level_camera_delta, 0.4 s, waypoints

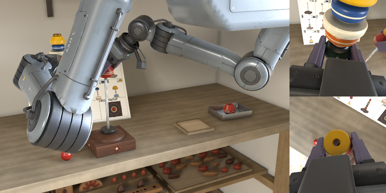R -141 279 1183, -62 71 33, 47 0 88, 55. L -275 264 1114, -3 26 97, 100 0 3, 48. Base. Camera 566, 0 30 95, 100 2 0

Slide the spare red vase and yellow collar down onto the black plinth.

R500626500500500500490 L500499500500500500490 B500500500
